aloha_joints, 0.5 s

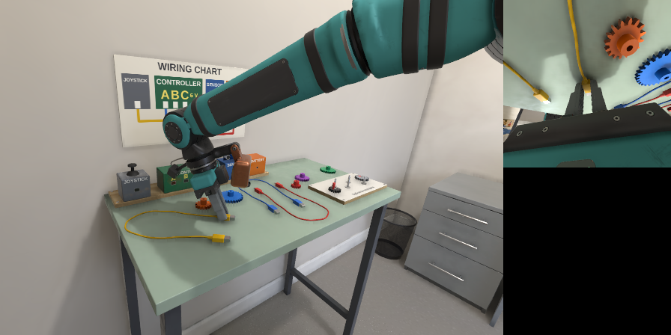R joints -28 14 102 -11 83 152, 642 260 17, -19 -32 -93, 86 -51 0, 14. Camera 130 471 328, 83 -46 -32, -46 -88 7
[-0.489, 0.248, 1.772, -0.198, 1.453, 2.652, 0.13]

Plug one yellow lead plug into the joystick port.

[-0.549, 0.205, 1.712, -0.308, 1.465, 2.279, 0.00]
